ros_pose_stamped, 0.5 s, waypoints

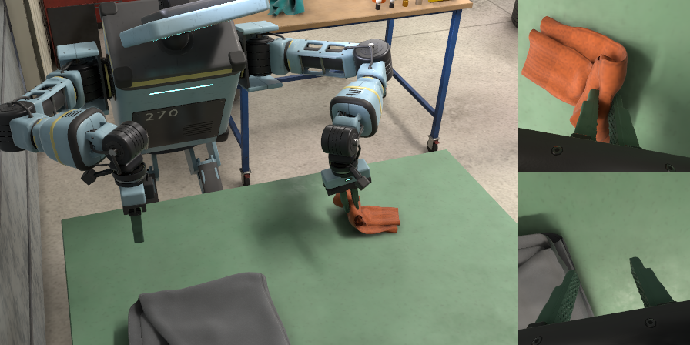R 598 -194 164, 9 -1 -100, -99 6 -9, 61. L 542 343 49, 3 21 -98, -11 -97 -21, 13. Base. Camera 1702 -267 1091, -77 24 -59, 30 95 0
right_pose: {position: {x: 0.5977, y: -0.1942, z: 0.1639}, orientation: {x: -0.683, y: 0.729, z: -0.034, w: 0.031}}
right_gripper: {position: 0.0609}
left_pose: {position: {x: 0.5421, y: 0.3429, z: 0.0491}, orientation: {x: -0.993, y: 0.054, z: -0.007, w: 0.106}}
left_gripper: {position: 0.0132}
base: {forward: 0.0000, left: 0.0000, turn_left: 0.000}

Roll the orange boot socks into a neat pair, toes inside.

right_pose: {position: {x: 0.5976, y: -0.1941, z: 0.1637}, orientation: {x: -0.683, y: 0.729, z: -0.034, w: 0.031}}
left_pose: {position: {x: 0.5465, y: 0.3629, z: 0.0548}, orientation: {x: -0.995, y: 0.071, z: 0.005, w: -0.075}}
left_gripper: {position: 0.0093}
base: {forward: 0.0003, left: 0.0001, turn_left: 0.000}
